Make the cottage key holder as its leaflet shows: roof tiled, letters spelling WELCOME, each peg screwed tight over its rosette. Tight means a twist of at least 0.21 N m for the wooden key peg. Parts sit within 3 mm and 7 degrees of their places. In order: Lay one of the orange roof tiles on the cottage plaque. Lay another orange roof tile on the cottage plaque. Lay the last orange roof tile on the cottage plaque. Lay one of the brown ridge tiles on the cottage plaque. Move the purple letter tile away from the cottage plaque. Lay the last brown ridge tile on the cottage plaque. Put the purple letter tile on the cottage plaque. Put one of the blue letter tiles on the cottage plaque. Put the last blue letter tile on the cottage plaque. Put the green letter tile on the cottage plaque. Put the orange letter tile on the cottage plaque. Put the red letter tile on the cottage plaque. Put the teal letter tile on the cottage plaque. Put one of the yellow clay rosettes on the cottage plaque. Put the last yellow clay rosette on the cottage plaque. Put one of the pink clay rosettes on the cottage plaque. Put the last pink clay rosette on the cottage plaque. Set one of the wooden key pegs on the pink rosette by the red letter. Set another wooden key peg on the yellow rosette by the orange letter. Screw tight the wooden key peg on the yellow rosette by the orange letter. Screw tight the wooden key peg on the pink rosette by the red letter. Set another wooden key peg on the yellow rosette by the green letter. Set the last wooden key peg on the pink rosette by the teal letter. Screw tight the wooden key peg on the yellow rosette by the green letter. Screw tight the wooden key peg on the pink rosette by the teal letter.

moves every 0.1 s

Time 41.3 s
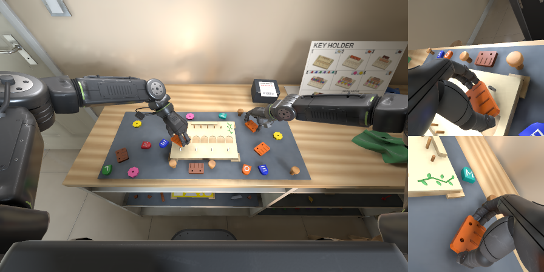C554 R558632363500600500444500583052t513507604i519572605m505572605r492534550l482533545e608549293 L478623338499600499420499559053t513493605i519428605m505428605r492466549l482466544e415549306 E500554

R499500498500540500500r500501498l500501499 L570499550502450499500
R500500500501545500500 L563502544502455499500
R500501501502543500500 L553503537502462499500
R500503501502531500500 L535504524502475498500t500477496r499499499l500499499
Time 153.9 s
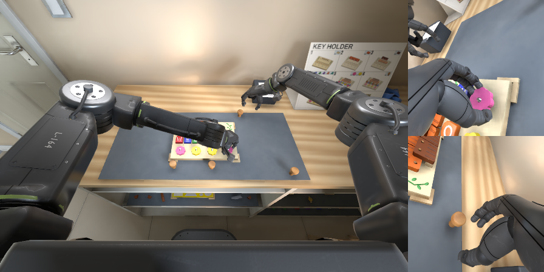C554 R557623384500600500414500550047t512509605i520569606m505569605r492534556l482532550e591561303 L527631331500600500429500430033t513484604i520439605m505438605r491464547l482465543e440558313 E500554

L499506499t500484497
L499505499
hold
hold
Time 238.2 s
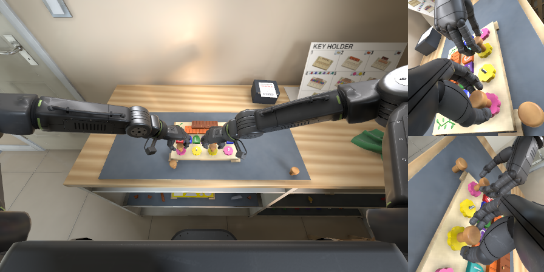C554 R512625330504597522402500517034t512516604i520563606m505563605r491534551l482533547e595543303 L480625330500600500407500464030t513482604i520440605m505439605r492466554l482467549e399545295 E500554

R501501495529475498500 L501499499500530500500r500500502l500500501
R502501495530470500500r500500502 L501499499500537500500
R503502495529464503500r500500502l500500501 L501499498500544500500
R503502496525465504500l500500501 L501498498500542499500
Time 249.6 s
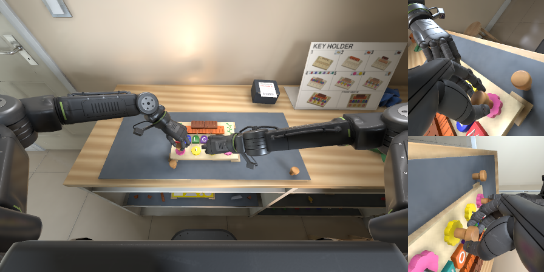C554 R512625330489579560402501482018t511524604i522555605m504556604r492534550l482534545e605557295 L479625331500600500406500535018t514477604i522448605m503446605r492466550l482467546e403555298 E500554

R498498498500519501500e499524496 L501499499500514500500i496515494r500500498l500500498
R498498499500520501500 L501499499500515500500
R497497499501520501500r500501499l500501499 L501500499500515500500
R497497499501520500500 L500500499500515500500t500467484r500499498l500499499
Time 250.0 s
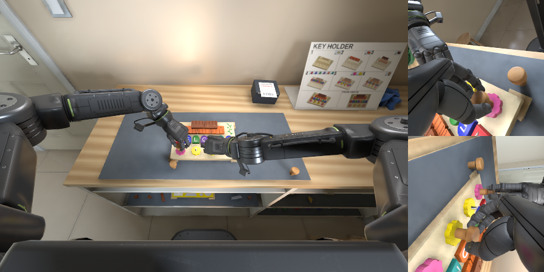C554 R511626330502579561400500503018t508524604i521553605m504555604r492534548l482534543e604565294 L479625331500600500413500549017t517477604i521447605m503447605r492466549l482467544e406556300 E500554

R498497499501520500500t510533484m500486494 L500499498501515500500
R498497499501520500500 L500499498501515500500
R498497498501515501500t511533484r499501499l500501500 L500499498500511500500
Lt496468485i497517493r499499499l500499499
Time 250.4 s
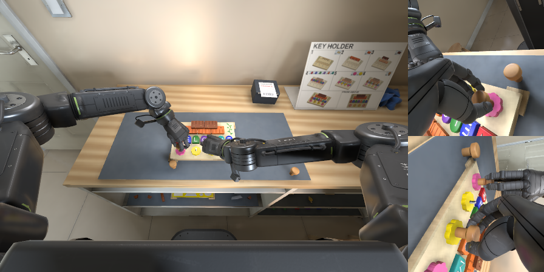C554 R511626330514579560403500522017t508525604i521553605m504555604r492535548l482535543e601571295 L479625331500600500421500561017t518476604i520446605m502447605r492465547l482466543e409557302 E500554

hold
Lt494468485
Rt513533484i496484494r500501499
hold
R499497498500500500500t508520493i497491497m501492497 Lt496481494i498510497m502509496
R500498498500498500500t501502500i500499500m500499500r500499500 L500500498501499500500t499498500i500501500m500501500
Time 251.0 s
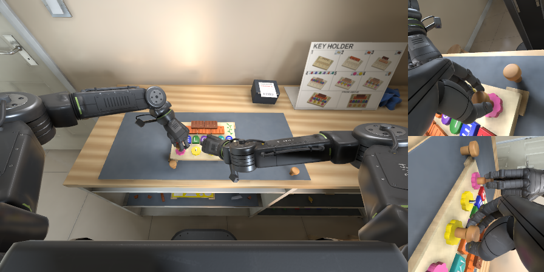C554 R511626330514579560403500523017t508524604i522553605m505555604r491536547l482535543e600572295 L479625330500600500421500562018t518477604i520446605m503447605r491464547l482465543e409557302 E500554

R500499498500496500500t500499500i500501500m500501500 L500500498501498500500t500501500i500499500m500499500
R501499498500495500500t500499500i500502500m499501500 L500500499501497500500t500501500i500498500m499498500
R501500499500494500500t500499499i499502499m500502499 L500500499500495500500i500498500m500498500
R501499499500492500500t500498500i500502500m500502500 L500500499500494500500t500502500i500497500m500498500
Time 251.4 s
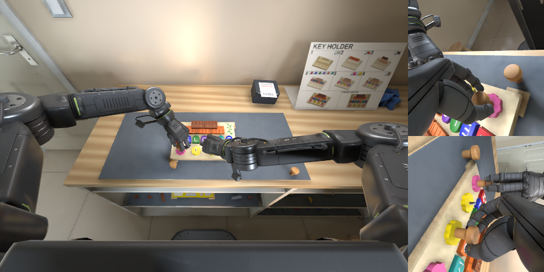C554 R511626330511579561402500517023t508521604i522557605m504558604r491535547l482535543e601571295 L479625331500600500419500559023t519479605i520444605m502444605r491464547l482465543e409557302 E500554

R501499498500487500500t502492500i499506500m500508501r500500502l500500501 L500500499500490500500t497504500i500495500m501495500r500501502l500501501e495497497
R502499498500479500500t504494500i499507500m501506501r500499503l500498504 L500499499500484500500t495504500i500496500m502495500r500501505l501502504
R503499498500471500500t504497500i498504500m501503500r500499506l500499503 L500499499500478500500t495502500m502497500l500501503
R503498499500465500500m501499500l501498504e504453507 L500499499500474500500t497500500l501502503
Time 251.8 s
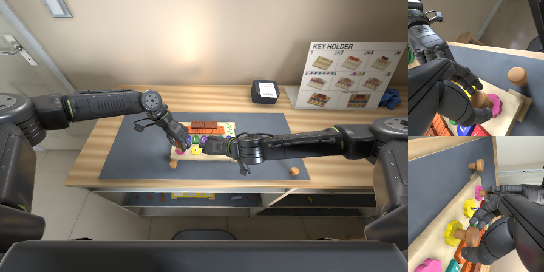C554 R511626330496579562400500493035t511516604i520563605m505564605r492534552l481534546e604566294 L479625331499600500410499543031t514483605i520440605m504440605r491466551l482466546e406556300 E500554

R503498500500468500500l501499503 L500499499500476499500m501500500r500500502l500501504
R503497501r500500502 L499499499500484499500
R502498501499490500500r500500502 Lr500500502
Rl500500501
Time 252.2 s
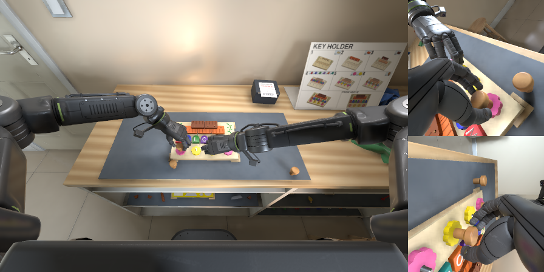C554 R512625330482578559404500470033t512516604i520562605m505562605r492534555l482533549e604553296 L479625331500600500403500526030t513482605i520440605m505440605r491466553l482467549e403555298 E500554

Rl500500501 Lt499500500r500500502
hold
Rt501500500
hold
L500500500
hold
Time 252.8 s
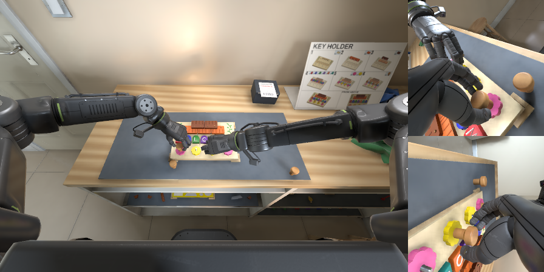C554 R512625330482579559405500470034t513516604i520562605m505562605r492534555l482533550e604552297 L479625331500600500403500526030t512482605i520440605m505440605r491466555l482467550e402555297 E500554

hold
hold
R500500499500502501500t500501500i500498500m500498500 Lt500497500i500502500m500502500
Rt500507500i500493500m500493500 L500499499500501501500t500492500i500505500m500508500
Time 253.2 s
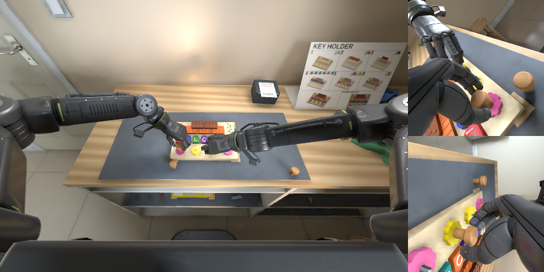C554 R512625330482579559404500471032t513517604i520561605m505561605r492534555l482533550e604552297 L479625331500600500403500526028t513481605i520441605m505441605r491466555l482467550e403555298 E500554

Rt500511500i500489500m500489500 Lt500495500i500505500m500505500
R500499498501501500500t500504500i500497500m500497500 Lt500498500i500505500m500502500
R500499499t501508498i499497499m500498499r500500499 Li500501500
Rt502521492i498491496m499492495r500500498l500500498 Lt501485496i499506498m500508497
